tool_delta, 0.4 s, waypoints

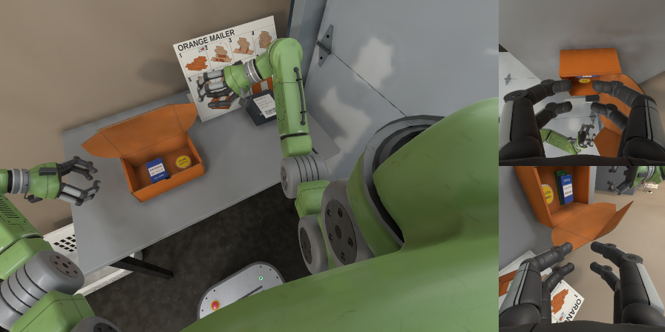R -128 483 526, -86 51 -1, -49 -83 -28, 26, tips 19 -21 146, 18 21 147, -18 21 146, -18 -21 146. L -451 600 302, 59 71 38, -47 -8 88, 26, tips 18 21 131, 18 -21 130, -18 -22 131, -18 21 131. Base. Camera 1543, 0 86 51, 100 0 0

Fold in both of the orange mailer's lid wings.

R486485509501512435501t500501500i500500499m500501500r500500500 L478533444496489496501t500500499i500499500m500501500r500500500 B500500500
